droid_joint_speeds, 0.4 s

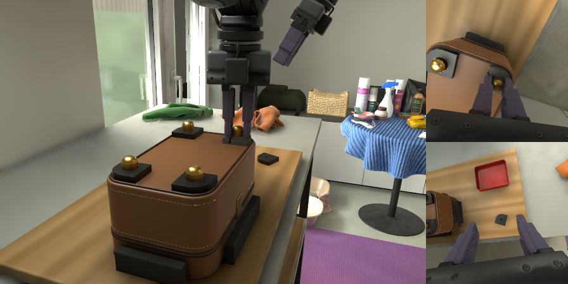R joints 2 51 -43 125 -33 -63 -79, 365 -196 248, 47 7 -88, -10 -99 -13, 63. L joints 23 2 -32 68 -80 -76 -158, 423 43 157, 0 0 -100, -100 -5 0, 19. Torso joints 736. Base. Camera 342 583 319, 21 -92 -33, -97 -22 0

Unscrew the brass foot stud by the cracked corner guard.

[0.00, 0.00, 0.00, 0.00, 0.00, 0.00, 0.00, 0.33, -0.34, -0.19, 0.46, 0.21, 0.55, -0.44, 1.09, 0.89, -0.001, 0.000, 0.000, 0.000]
